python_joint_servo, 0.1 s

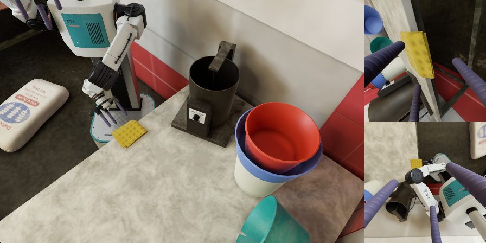R joints 155 14 71 75 99 137 -172, 433 6 725, 0 0 -100, 0 -100 0, 116. L joints 84 -14 36 113 -69 -130 144, 366 95 19, 59 60 -54, -38 -38 -84, 115. Torso joints 718. Camera 1235 489 1221, -58 -1 -81, -1 100 0
right.servo_j([2.710, 0.240, 1.246, 1.304, 1.721, 2.399, -3.007])
right.gripper.move(0.116)
left.servo_j([1.467, -0.244, 0.626, 1.969, -1.206, -2.271, 2.505])
left.gripper.move(0.115)
torso.move(0.718)

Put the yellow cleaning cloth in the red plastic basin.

right.servo_j([2.711, 0.239, 1.245, 1.301, 1.720, 2.402, -3.010])
left.servo_j([1.423, -0.200, 0.609, 1.931, -1.276, -2.268, 2.471])
